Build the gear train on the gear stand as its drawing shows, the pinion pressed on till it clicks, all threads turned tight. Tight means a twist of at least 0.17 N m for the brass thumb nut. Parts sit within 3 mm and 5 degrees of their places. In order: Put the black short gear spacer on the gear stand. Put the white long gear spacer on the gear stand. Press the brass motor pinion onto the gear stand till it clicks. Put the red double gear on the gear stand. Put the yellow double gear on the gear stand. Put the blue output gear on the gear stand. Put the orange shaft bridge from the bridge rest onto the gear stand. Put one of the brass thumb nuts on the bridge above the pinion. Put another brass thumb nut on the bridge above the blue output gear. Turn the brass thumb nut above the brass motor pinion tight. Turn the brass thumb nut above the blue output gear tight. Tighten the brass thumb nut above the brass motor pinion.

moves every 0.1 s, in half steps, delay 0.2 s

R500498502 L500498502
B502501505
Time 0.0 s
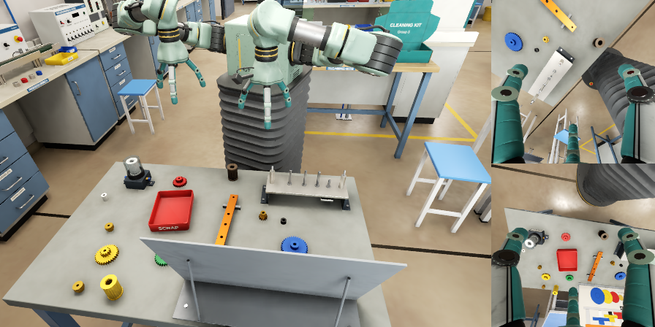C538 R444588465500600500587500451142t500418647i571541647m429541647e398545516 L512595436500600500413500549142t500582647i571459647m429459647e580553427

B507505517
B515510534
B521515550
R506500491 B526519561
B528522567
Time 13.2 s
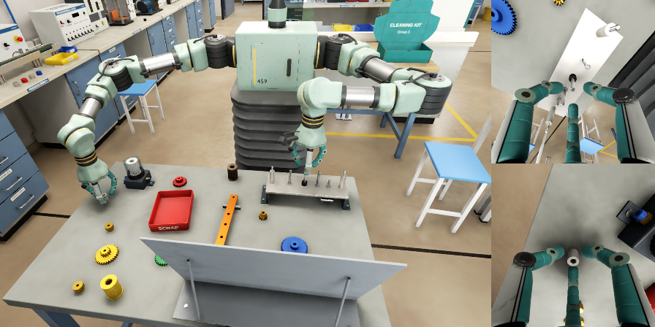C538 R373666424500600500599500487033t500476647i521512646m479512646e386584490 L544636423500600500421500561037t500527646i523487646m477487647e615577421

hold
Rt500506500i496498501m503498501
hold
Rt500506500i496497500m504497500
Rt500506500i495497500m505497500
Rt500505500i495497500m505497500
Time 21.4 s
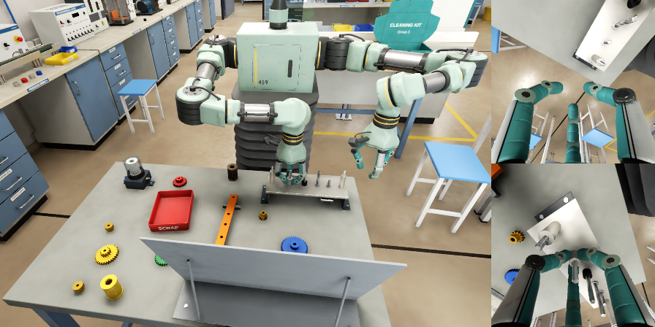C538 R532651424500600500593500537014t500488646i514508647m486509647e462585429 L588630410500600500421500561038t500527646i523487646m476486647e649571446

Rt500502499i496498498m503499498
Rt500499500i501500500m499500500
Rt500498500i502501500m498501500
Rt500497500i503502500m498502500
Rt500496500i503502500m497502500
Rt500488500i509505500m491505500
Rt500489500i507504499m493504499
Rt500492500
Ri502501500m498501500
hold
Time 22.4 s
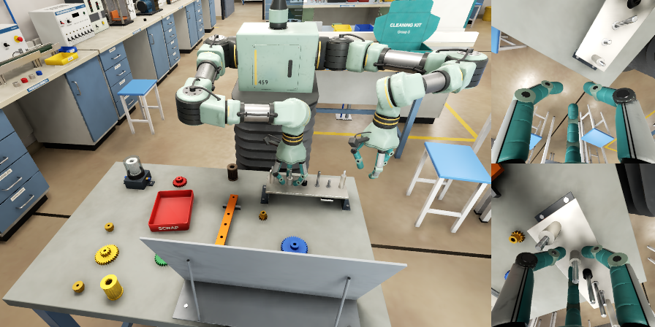C538 R532651424500600500593501537033t500476646i522513647m478513647e462585429 L588630410500600500421500561038t500527646i523487646m476486647e649571446

hold
R498494502
R498484502
R498468502
R498446502
R494428503500498500500 L494494503
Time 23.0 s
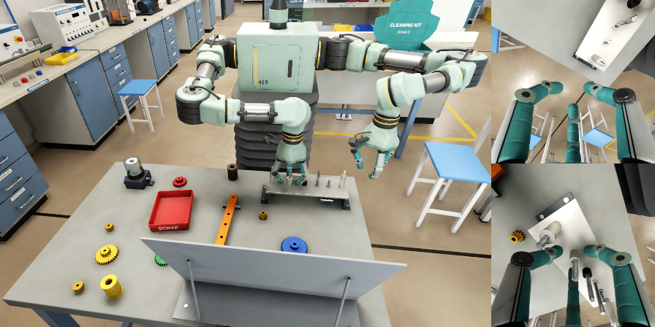C538 R532650424500600500593500537038t500473646i524514647m476514647e462584429 L588630410500600500421500561038t500527646i523487646m476486647e649571446

R481412508500488500500 L478490500
R461408511500478500500 L455488498
R428424517500468500500 L426494495
R400452522500464500500 L403504491
R383480526500462500500 L386516488
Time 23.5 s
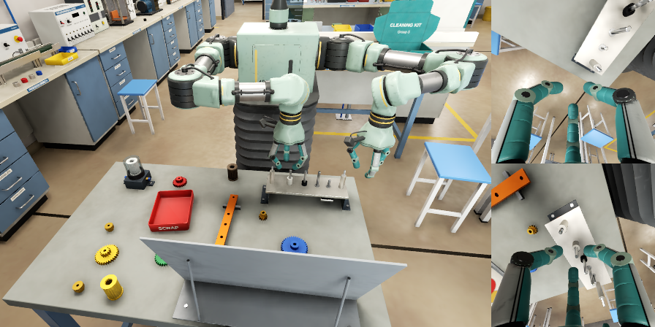C538 R528633425500600499589501545038t500473646i524514647m476514647e459573429 L584629410500600500421500561038t500527646i523487646m476486647e646570443

R379496526502462500500 L378524488
R379508526502460502500 L376528490
R381514526500460502500 L378532490e393532436
R381520528500460502500 L378534490e388536445
R383522528500462502500 L378536490e383538452
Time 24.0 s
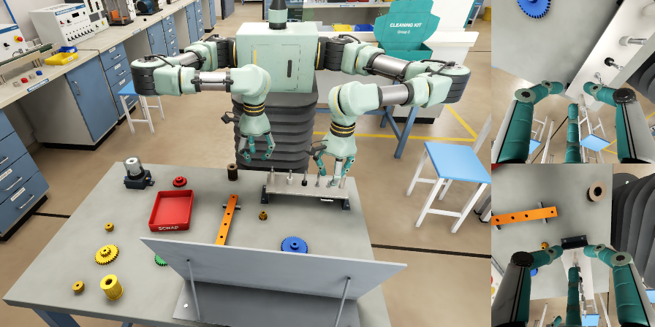C538 R501630430500600500572500570038t500473646i524514647m476514647e434567437 L558634406500600501421500561038t500527646i523487646m476486647e627573427

R383526528500462502500 L378536490
R383530526500462500500 L380540489
R385532525500460500500 L382544489
R385532525500460500500 L386546490
R387536525500460502500 L401544490
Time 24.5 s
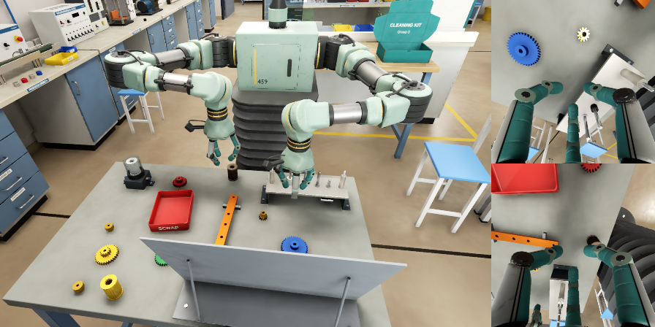C538 R474636435500600499547501588038t500473646i524514647m476514647e410567453 L530643403500600501421500561038t500527646i523487646m476486647e601580417

R389538524500460502500 L421540492
R391542526500460502500 L448534495
R395542525500462502500 L469526500
R408542521498466502500 L488514500
R426538518498472502500
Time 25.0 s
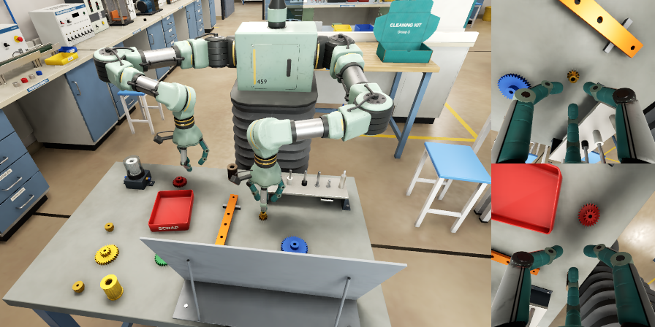C538 R448645440500600500517500599038t500473646i524514647m476514647e392570475 L510653401501600501421500561038t500527646i523487646m476486647e580587414

R449532511500478500500
R471524507500486500500 L502498502
R487514504500492500500
R496504503
hold
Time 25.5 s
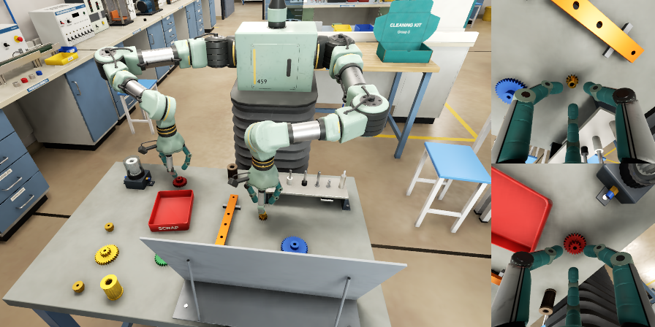C538 R434654443500600500499500600038t500473646i524514647m476514647e386574489 L509655401500600500421500561038t500527646i523487646m476486647e578588415

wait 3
R504496501 L504496501
R508496501
hold
L504498501
hold
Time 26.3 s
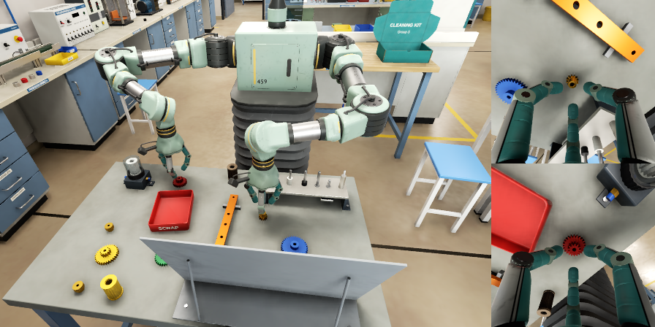C538 R434654443500600499498501600038t500473646i524514647m476514647e386574490 L509654401500600500421500561038t500527646i523487646m476486647e578588415

hold
hold
L503506504m501500500
L504516501t500496499i495503498m505503498
L504526501t500497500i498501500m503502500
L504532501t500498500i498501500m502502500
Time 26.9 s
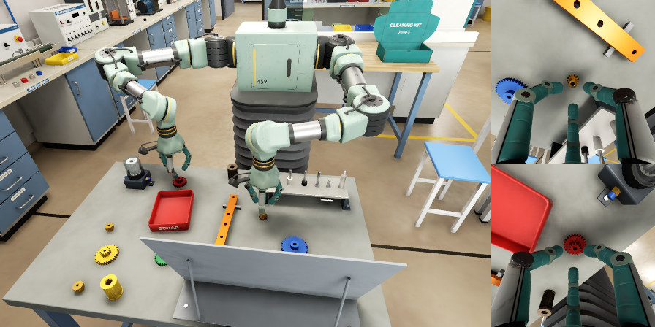C538 R434654443500600499498501600038t500473646i524514647m476514647e386574489 L510655401500600500421500561038t500527646i523487646m477486647e578588415

L502534502t500496498i495503498m506503498
L502532502t500499500i499500500m501501500
L502524502t500497500i496502499m504502499e495526505
L503516504t500502501i501499501m499499501
L500506502t500502501i502499501m497498501
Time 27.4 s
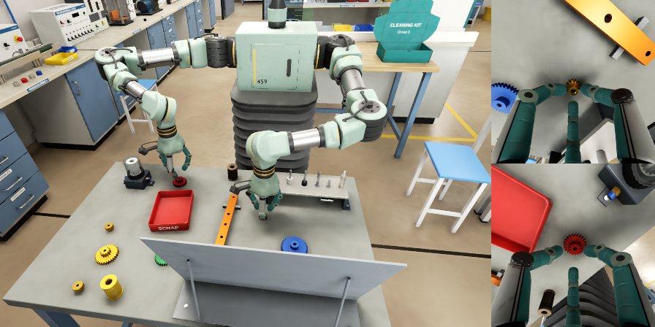C538 R434654443500600499498501600038t500473646i524514647m476514647e386574489 L510662400500600500421500561026t500522645i518490645m482490645e578593415

Lt500502501
Li502499501
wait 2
Lt500495500i496502500m504502500
hold
Lt500495500i496502500m504502500
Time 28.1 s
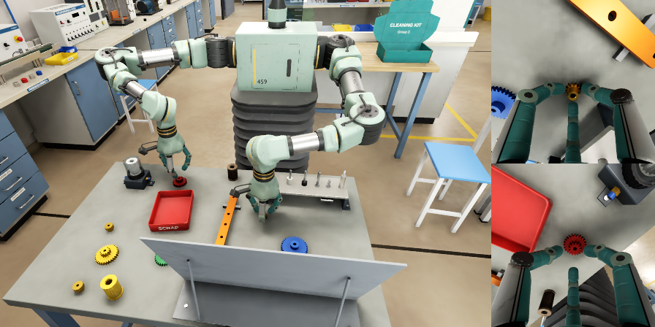C538 R434654443500600499498501600038t500473646i524514647m476514647e386574489 L510665400500600500421500561031t500524647i520488646m480488646e578595416

Lt500495500i496503500m504502500
Lt500495500i496503500m504502500
Lt500495500i496503500m504502500
Lt500495500i496502500m504503500
Lt500500499i500500499m504503500
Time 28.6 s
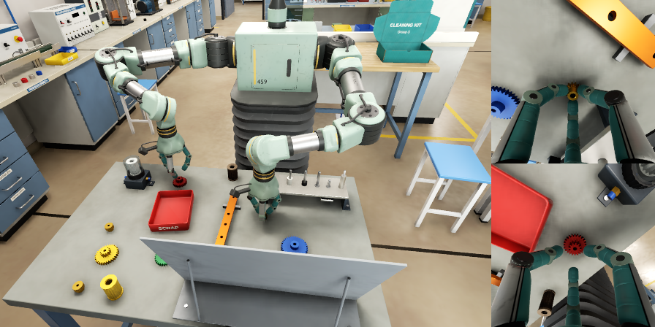C538 R434654443500600499498501600038t500473646i524514647m476514647e386574489 L510665400500600500421500561017t500516647i514492647m485491646e578595416

Lt500496498i495503498m504502498
Lt500490495i488508493m511506493
Lt500487494i484509491m513508491
hold
L502496502i486509492
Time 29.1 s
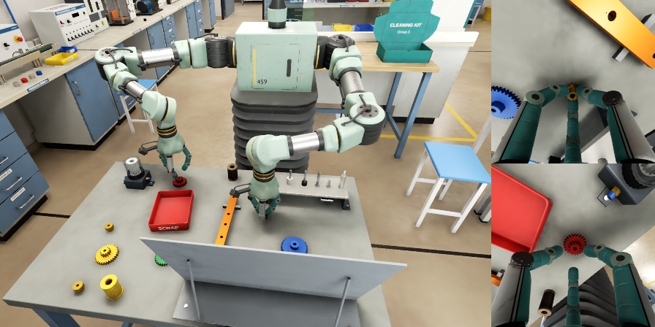C538 R434654443500600499498501600038t500473646i524514647m476514647e386574489 L510665400500600500421500561012t500514647i513493647m488493646e578595416

L502492502
L502482502
L503472504
L509458504
L522444508
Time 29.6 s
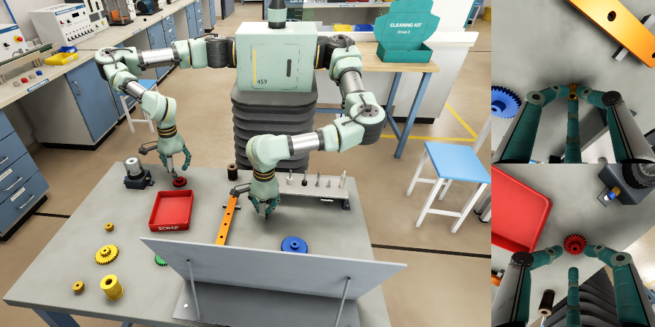C538 R434654443500600499498501600038t500473646i524514647m476514647e386574489 L510664400500600500421500561011t500513647i512493646m488493646e578595416

L541430513
L561422523
L578420528
L587424533t500487493i484510490m514508491
L594430534t500485492i483511489m516509490
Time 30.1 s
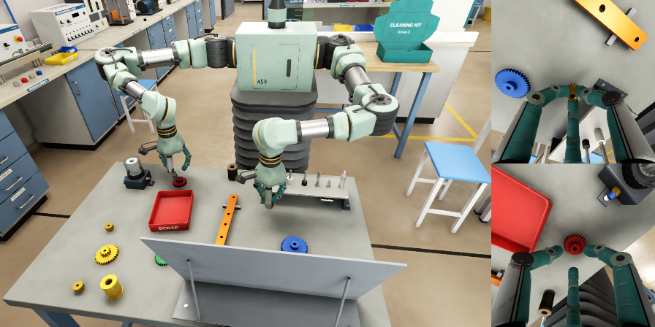C538 R434654443500600500498500600038t500473646i524514647m476514647e386574489 L516651403500600500421500561011t500513647i512493646m488493646e585586415

L596436535t500484491i481512487m518510489e591468518
L600440535
L602446536
L605452538
L607460539
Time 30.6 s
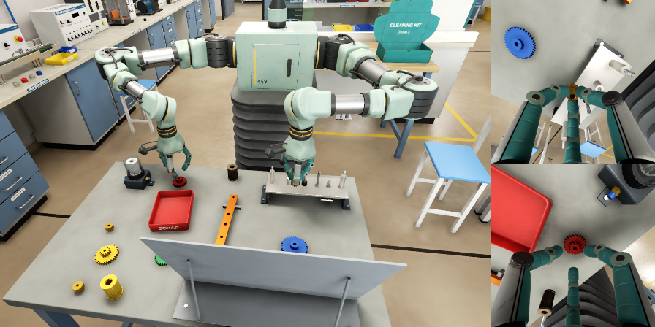C538 R434654443500600499498501600038t500473646i524514647m476514647e386574489 L536636410500600500421500561010t500513646i512493646m489493646e607577418

L600474537
L589492532
L566510525t500489495i487509492m512507493
L539520515
L518520507
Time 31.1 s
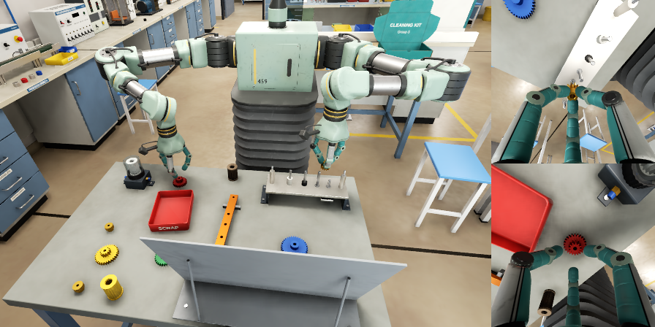C538 R435654443500600499498501600038t500473646i524514647m476514647e386574489 L559629418500600500421500561010t500513646i512493646m489493646e629572428

Lt500488494
hold
hold
hold
L498506502498500502500
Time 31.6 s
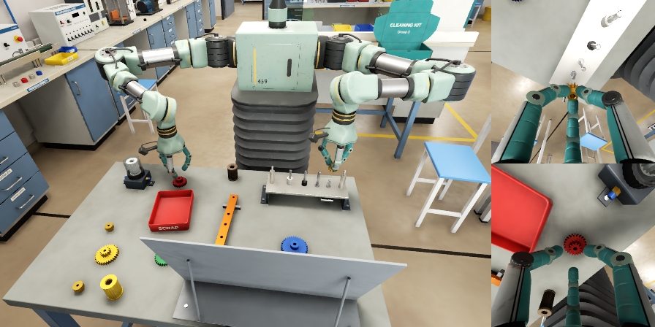C538 R435654443500600500498500600038t500473646i524514647m476514647e386574489 L564632420500600500421500561011t500513647i512493646m489493646e634574431

L496516503499500506500
L498530502499500508500
L500536502499500508500
L500536502499500506500
L500532502
L500524502
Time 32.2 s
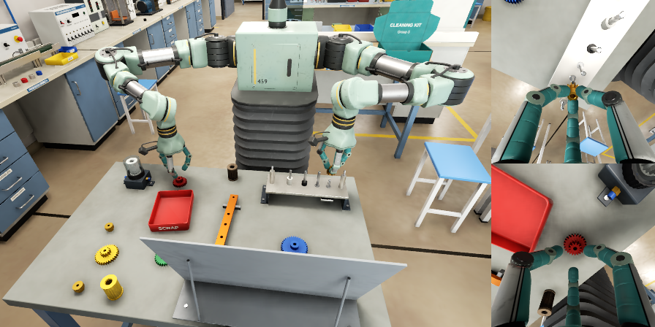C538 R435654443500600499498501600038t500473646i524514647m476514647e386574489 L563637420496600500421497561011t500513647i512493646m489493646e635578433

L500516502
L500510502
L502508502
L502508502
L502512502
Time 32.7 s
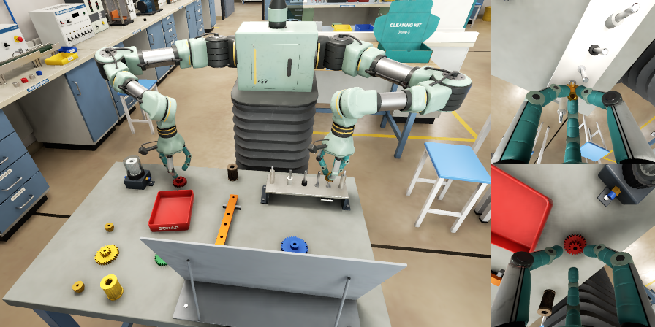C538 R435654443500600499498501600038t500473646i524514647m476514647e386574489 L563643420495600500421496561011t500513647i512493646m489493646e636581433

L500522502t500487494i486510492m513507493
L500528502i486510491
L500526502t500488494i487509492m512507494
L500518500t500487493i485510490m514508492
L500508500t500488494i486509492m512507493
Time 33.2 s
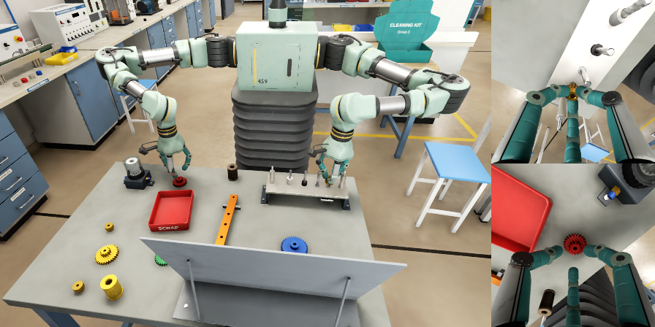C538 R435654443500600499498501600038t500473646i524514647m476514647e386574489 L564647420495600500421496561011t500513647i512493646m489493646e635584433

L500504502
L500506502t500487493i485511491m515509491
L500512500t500485492i483512489m517510490
L500516500t500484491i482513487m518511488
L500520500m518510489
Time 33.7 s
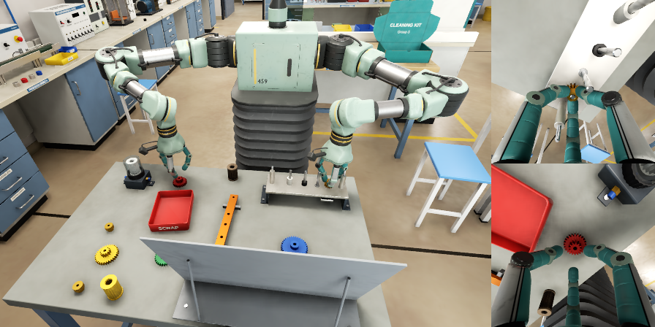C538 R435654443500600499498501600038t500473646i524514647m476514647e386574489 L563650420495600500421496561011t500513646i512493646m488493646e635585434

L500522500i481511488m518511489
L500522500
L500524500
L500522502
L500516502
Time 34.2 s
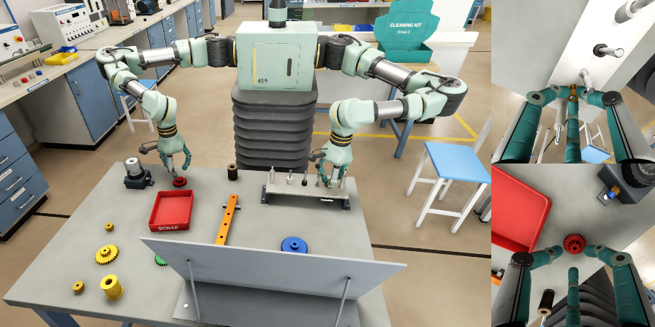C538 R435654443500600499498501600038t500473646i524514647m476514647e386574489 L564650420495600499421496561010t500513646i511493645m488493644e635586434

L500508502
L500500502
L500494502
L500490502
L500486502
hold
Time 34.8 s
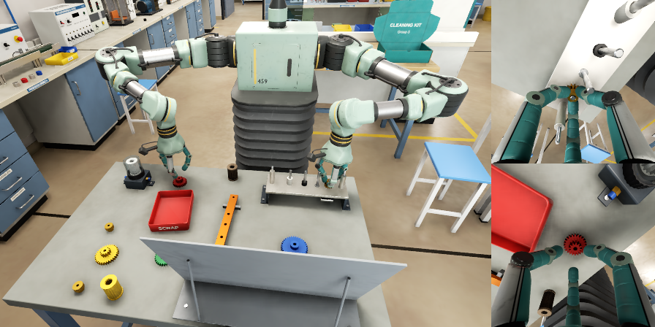C538 R435654443500600500498500600038t500473646i524514647m476514647e386574489 L563650420495600500421496562010t500513646i511493645m488493645e635586433

hold
hold
R501502506 L500492500t500492496i490506494m510506494
R501506508 L500494500t500501500i499500500m501500500
R500514510 Lt500501500i501499500m499499500
R500518510 Lt500502500i502499500m498499500
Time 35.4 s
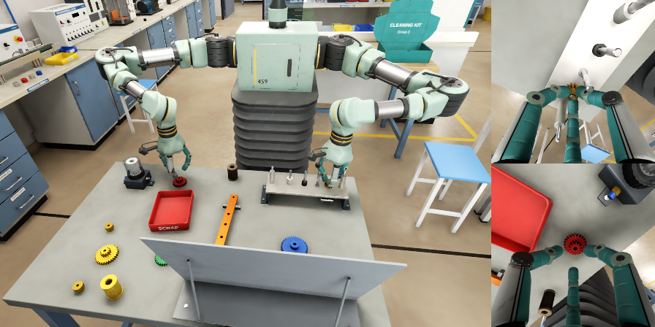C538 R435654443500600499498501600038t500473646i524514647m476514647e386574489 L564649420495600500421496561011t500513646i511493646m488493646e635585434

R501526508 L500486502499500494500t500503499i504498499m498499499
R501530504 L500474502500500488500t500509499i507496500m494496499
R500532502 L499452504t500511500i509495500m491494500
R500530502500500500500e505508485 L499438504i508496501m493496501
R502524502 L501440504
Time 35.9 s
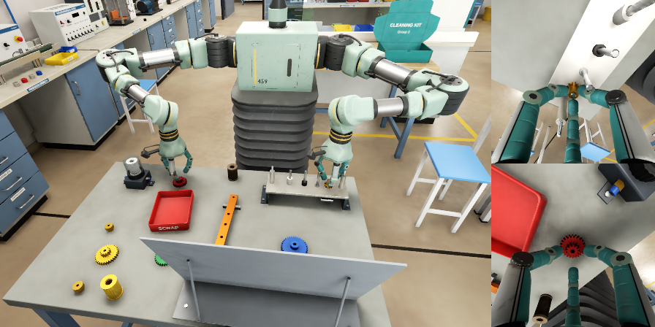C538 R435659444500600500498500600038t500473646i524514647m476514647e386577489 L563647419497600499421499561021t500519646i516490646m484491646e634583432

R502514502 L503456504
R502506502 L503474504
hold
hold
hold
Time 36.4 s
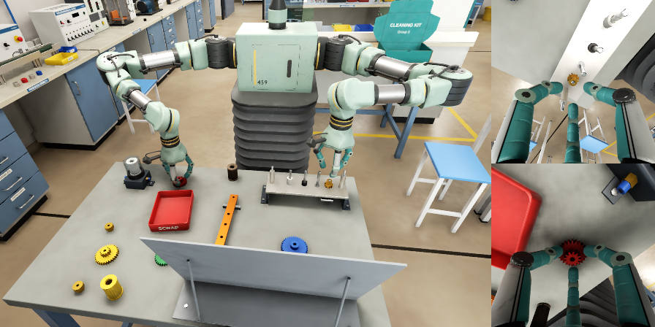C538 R435664444500600500498500600038t500473646i524514647m476514647e386578488 L563636420500600499421500561037t500527647i523486647m477487647e633577431

hold
hold
hold
R498498502
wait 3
R502496502t500504500i496498500m504497500
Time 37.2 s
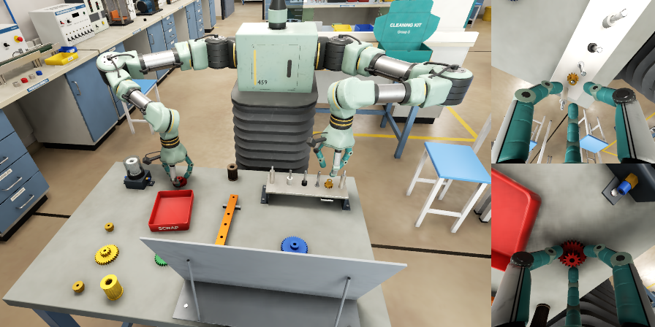C538 R434665444500600500498500600038t500473646i524514647m476514647e386578488 L563636420500600499421500561038t500527647i523486647m477487647e633577431

Rt500505500i495497500
Rt500505500i495497500m504497500
Rt500505500i495497500m505497500
Rt500505500i495497500m505497500
Rt500505500i495497500m505497500
Rt500502499i497498498m503498498
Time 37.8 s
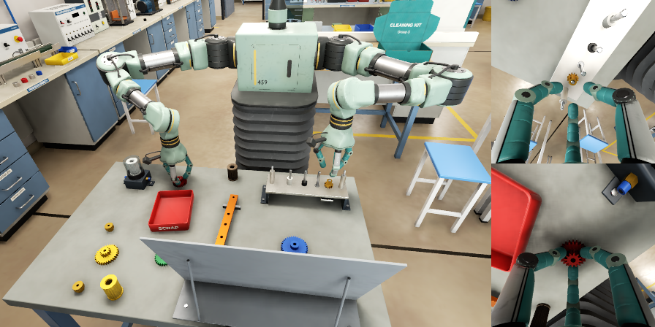C538 R435665444500600500498500600025t500480647i518510647m482511647e386578488 L563636420500600500421500561038t500527647i523486647m477487647e633577431

Rt500505498i493496496m507496496
Rt500508496i489494494m511493494
Ri489494494m511494494
Rt500508496 L504496501
R500494502i490493495m511495495 L514486501500494500500
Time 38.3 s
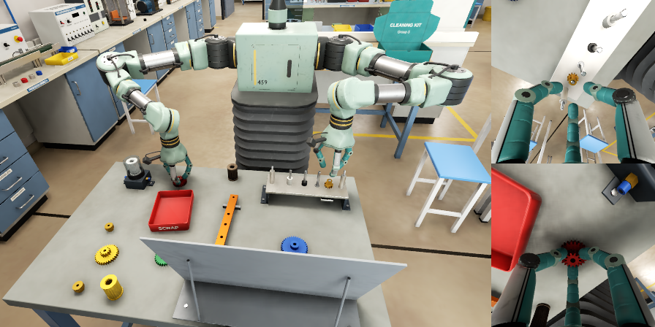C538 R434665444500600500498500600021t500481647i516510646m483509646e386578488 L563636420500600500421500561038t500527647i523486647m477487647e633577431

R501488504i491493495 L531476502500486500500
R503478504500498500500 L554472504500478500500
R506466501500496500500 L574476507500474500500
R514452499500486500500 L592480505500468500500
R528440495500478500500 L601484506500466500500
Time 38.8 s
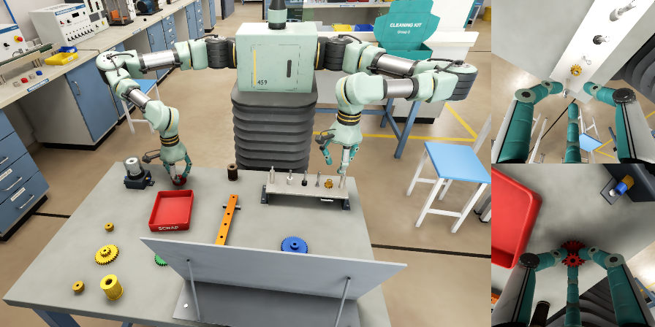C538 R435663444500600500497500600021t500481646i516509646m483509646e386578488 L570633420500600500416500554038t500527647i523486647m477487647e637575434

R550432493500466502500 L605488505500464500500
R569430487500460502500 L607492505500464500500
R583432485500456500500 L607494505500464498500
R590438483500456500500 L605496505500466498500
R596444482502456500500 L592498505500470498500
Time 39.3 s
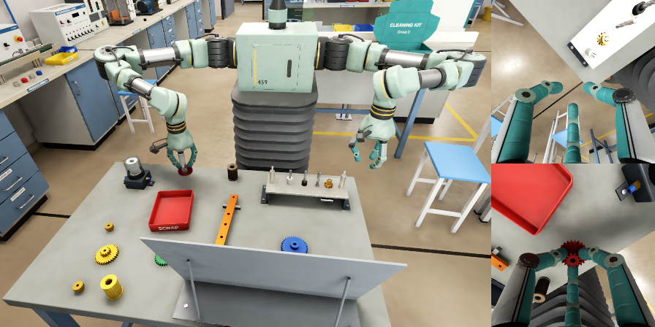C538 R444649443499600500475500597021t500481646i516509646m483509646e388572483 L593630421500600499404500529038t500527647i523486647m477487647e654574452

R598450482502456500500e564458407 L576498504500474500500
R598454482500456500500 L556498504500480500500
R600458482500456498500 L537496503500486500500
R600462482500456498500 L519498503
R600464482500456500500
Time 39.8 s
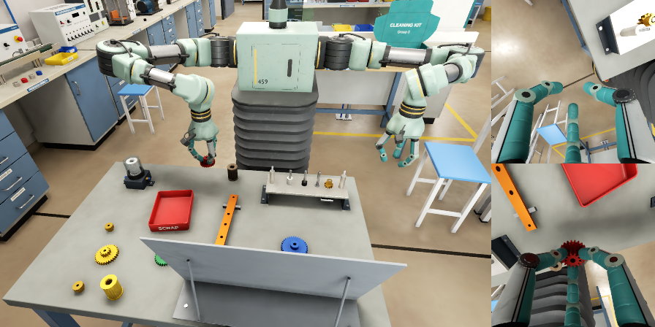C538 R466637438499600500443500582021t500481646i516509646m483509646e401562464 L611630422500600500400500508038t500527647i523486647m477487647e663574468

R600466482500456500500
R602468481500456500500
R605470483500456498500
R605470483500456498500
R604474481500456498500
